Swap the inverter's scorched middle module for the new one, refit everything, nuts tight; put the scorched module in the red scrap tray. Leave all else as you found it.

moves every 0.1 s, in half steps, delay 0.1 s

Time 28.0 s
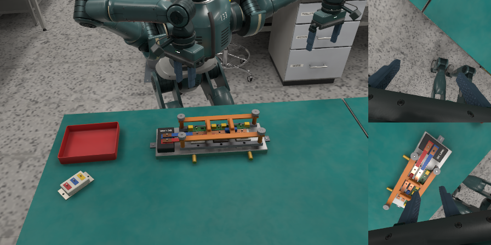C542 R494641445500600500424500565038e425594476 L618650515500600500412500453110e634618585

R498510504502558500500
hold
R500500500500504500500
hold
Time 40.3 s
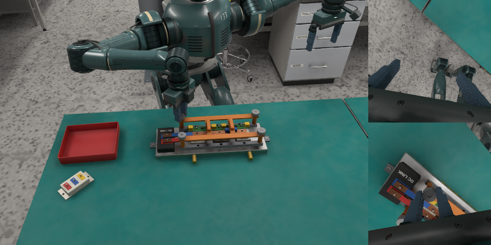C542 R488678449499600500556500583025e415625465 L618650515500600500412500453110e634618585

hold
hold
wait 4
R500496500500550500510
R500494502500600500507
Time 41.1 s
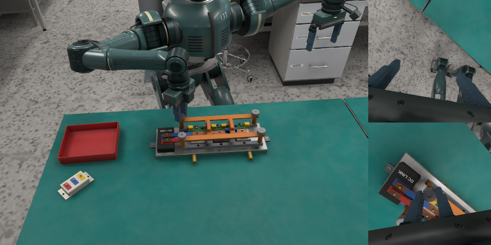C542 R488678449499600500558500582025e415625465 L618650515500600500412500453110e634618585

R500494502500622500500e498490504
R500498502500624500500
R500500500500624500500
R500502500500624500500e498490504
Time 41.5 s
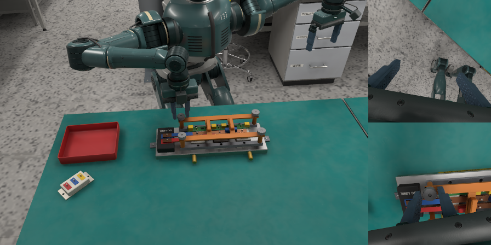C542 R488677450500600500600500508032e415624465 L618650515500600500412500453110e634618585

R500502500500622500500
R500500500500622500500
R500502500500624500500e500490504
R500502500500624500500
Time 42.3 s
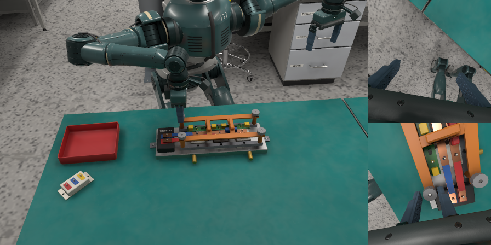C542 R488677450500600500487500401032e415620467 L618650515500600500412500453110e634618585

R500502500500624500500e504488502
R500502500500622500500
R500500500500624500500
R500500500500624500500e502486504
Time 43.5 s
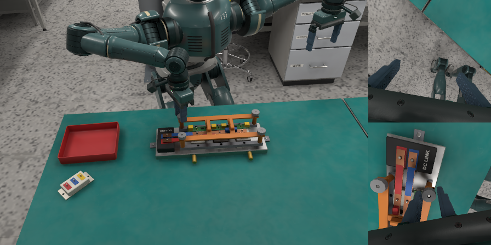C542 R488678449500600500457500590025e417613469 L618650515500600500412500453110e634618585

R500498502500384500494
R500498502500374500500e496510498
R500498502500374500500
R500498502500374500500
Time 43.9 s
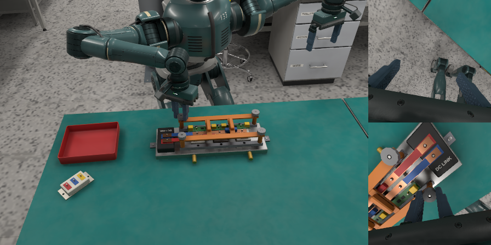C542 R488678449500600500406500534024e416615468 L618650515500600500412500453110e634618585

R500498502500376500500e496514496
R500496502500374500500
R498496502500374500500e494508500
R498496502500374500500
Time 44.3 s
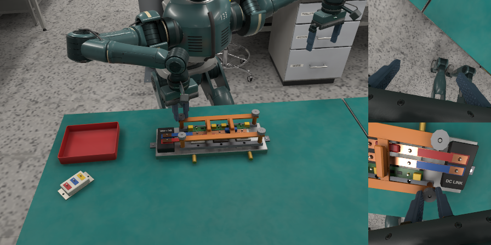C542 R488678449500600500415500448024e416618467 L618650515500600500412500453110e634618585

R498496502500374500500
R498496502500374500500e496512498
R498496502500374500500
R498494502500374500500e500508498
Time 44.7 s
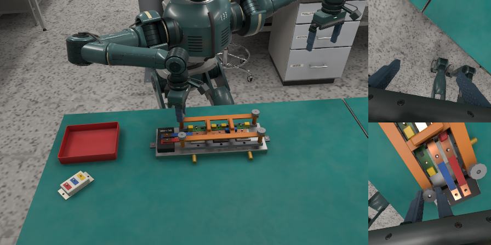C542 R488678449500600500476500403024e415620466 L618650515500600500412500453110e634618585

R498494502500374500500
R498494502500374500500e496506500
R498494502500374500500
R498494502500374500500
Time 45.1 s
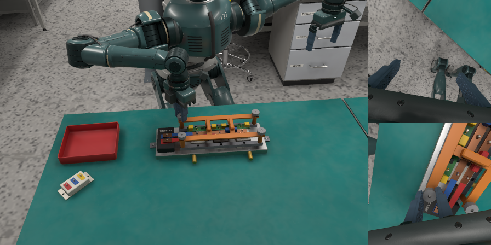C542 R488678449500600500570500428024e415622466 L618650515500600500412500453110e634618585

R498494502500376500500e500506498
R498494502500374500500
R498492502500374500500
R498492502500374500500e502506498
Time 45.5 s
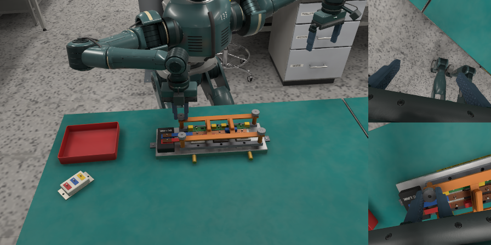C542 R488678449500600500600500497024e415624465 L618650515500600500412500453110e634618585

R500492502500376500500e498502500
R500492502500384500500e498502500
R500492502500422500500
hold
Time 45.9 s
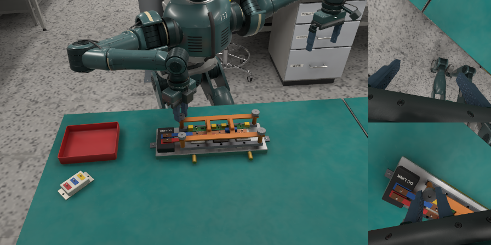C542 R488678449499600500561500580024e415625465 L618650514500600500412500453110e634618585

hold
hold
R500500502
hold
hold
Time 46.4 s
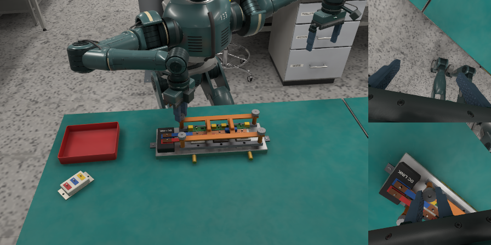C542 R488678449499600500556500583024e415626465 L618650515500600500412500453110e634618585

hold
R500500500
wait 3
R500496500500548500510
R500494502500598498508
R500494502500622498500e500490504
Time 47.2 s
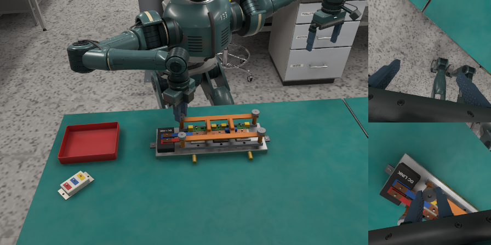C542 R488678449499600500565500576027e415626465 L618650515500600500412500453110e634618585

R500498500500624500500
R500500498500624500500
R500502500502624500500e500490504
R500500500502624500500
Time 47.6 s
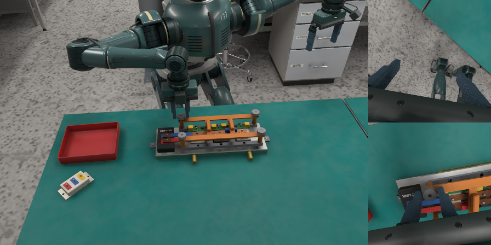C542 R488677449500600500600500498032e415624465 L618650515500600500412500453110e634618585

R500500500500624500500
R500500500500622500500e498490504
R500500500500624500500
R500500500500624500500
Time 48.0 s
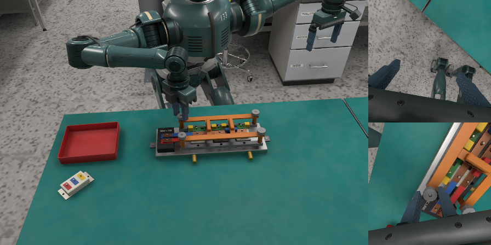C542 R488677450500600501561500421032e415622466 L618650515500600500412500453110e634618585

R500502500500624500500e500488504
R500500500500624500500
R500500500500624500500
R500502500500624500500e502488504
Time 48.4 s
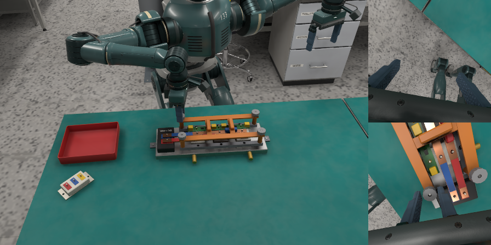C542 R488677450500600500477500403032e415620467 L618650515500600500412500453110e634618585

R500500500500624500500
R500500500500624500500
R500500500502624500500
R500502500502624500500e504484504
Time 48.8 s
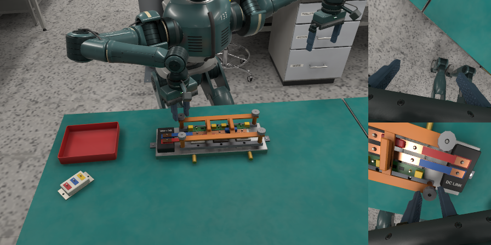C542 R488677450500600499410500457032e415618467 L618650515500600500412500453110e634618585

R500500500500622500500
R500500500500622502500
R500500500500624500500
R500500500500624500500e504482506
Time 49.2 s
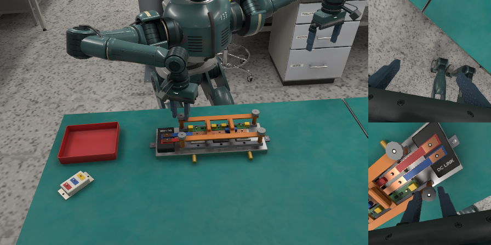C542 R488678450500600500410500543032e416615468 L618650515500600500412500453110e634618585

R500500500500608500489
R500500500500524500500
R500500500500434500500
R498500502500386500500e496514496
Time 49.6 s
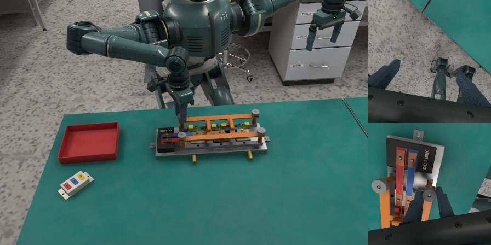C542 R488678449499600500452500588025e417613469 L618650515500600500412500453110e634618585

R498500502500376500500
R498500502500376500494
R498498502500374500500e498510498
R500498502500374500500
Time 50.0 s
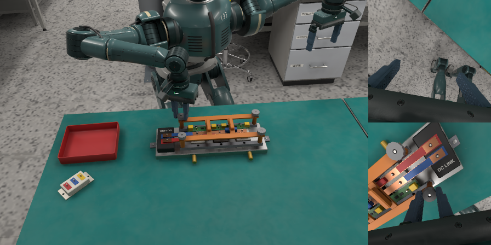C542 R488678449500600500402500522025e416616468 L618650515500600500412500453110e634618585

R500498502500376500500
R500498502500376500500e498512496
R498498502500376500500
R498498502500376500500
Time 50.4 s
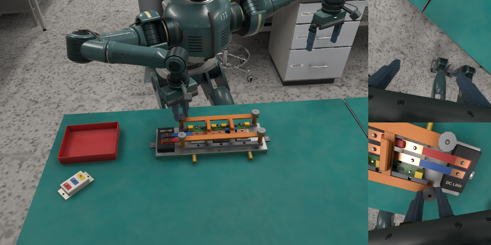C542 R488677449500600500422500438025e415618467 L618650515500600500412500453110e634618585

R500496502500374500500e498508498
R500496502500374500500
R500496502500376500500
R500496502500376498500e496508500
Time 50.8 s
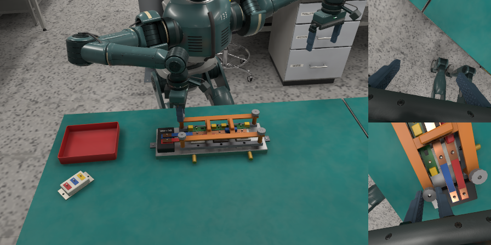C542 R488677449500600500500500400025e415621466 L618650515500600500412500453110e634618585

R500496502500374498500
R500496502500374500500
R500494502500374500500e498506498
R500494502500376498500
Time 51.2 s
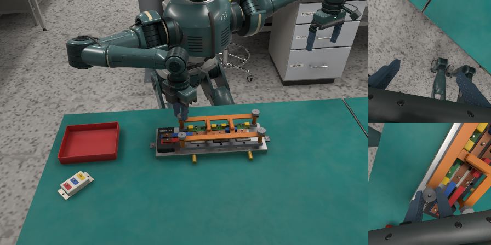C542 R488677449500600501578501437024e415623466 L618650515500600500412500453110e634618585

R500494502500376498500
R500494502500376498500e498506500
R500494502500376498500
R500494502500374498500
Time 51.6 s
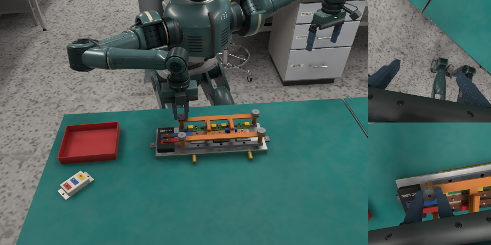C542 R488677449499600501598501521024e415624465 L618650515500600500412500453110e634618585

R498492502500384498500e498506500
R498492502500426498500
R498494502500470498500
hold
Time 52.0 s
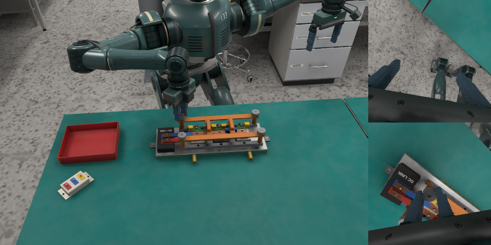C542 R488677449499600500557500582024e415626465 L618650515500600500412500453110e634618585

hold
R500500500500500500500
hold
hold
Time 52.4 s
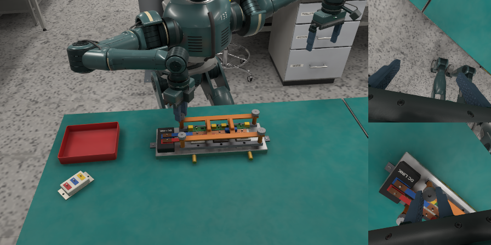C542 R488677449500600500554500584024e415626465 L618650515500600500412500453110e634618585

hold
R498496502500550500510
R498494502502600500507
R500496502502622500500e500488504
R500500500500624500500
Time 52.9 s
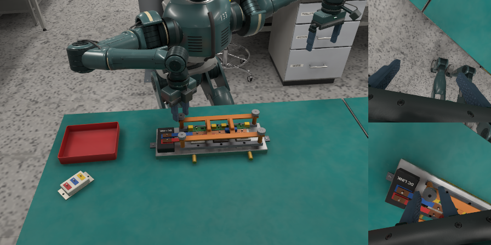C542 R488677450500600500579500561034e415626465 L618650515500600500412500453110e634618585

R500500500500624500500
R500500500500624500500e500492502
R500500500500624500500
R502500500500624500500
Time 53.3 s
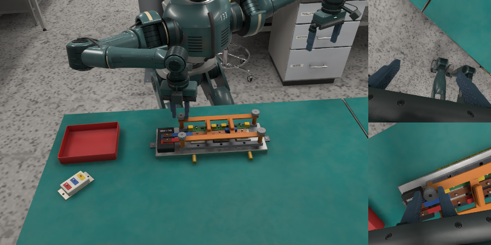C542 R488677450500600501597500476031e415624466 L618650515500600500412500453110e634618585

R500502500500624500500e500488504
R500500500500624500500
R500500500500624500500
R500500500500624500500e500490504
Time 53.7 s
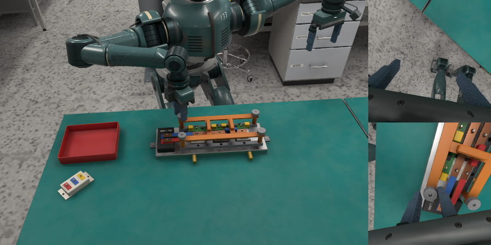C542 R488677450500600500542500409031e415621466 L618650515500600500412500453110e634618585

R500500498500624500500
R500500500500624500500
R500502500500624500500e504488502
R500502500500624500500
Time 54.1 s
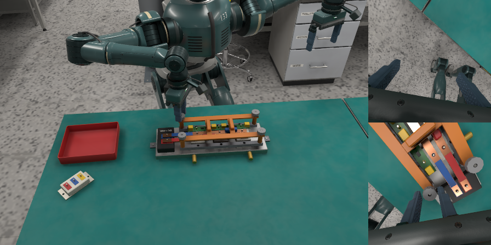C542 R488677449500600500456500410031e415620467 L618650515500600500412500453110e634618585

R500500500500624500500
R500500500500624500500e502486504
R500500500500624500500
R500500500500624500500
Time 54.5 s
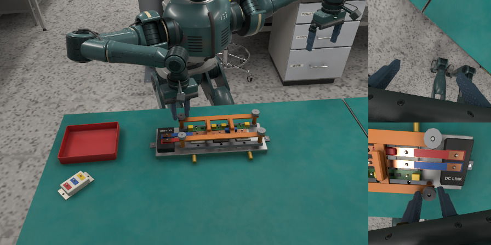C542 R488677450500600500405500468031e416617467 L618650515500600500412500453110e634618585

R500502500500624500500e504486504
R500500500500624500500
R500500500500624500500
R500500500500608500489e504486504
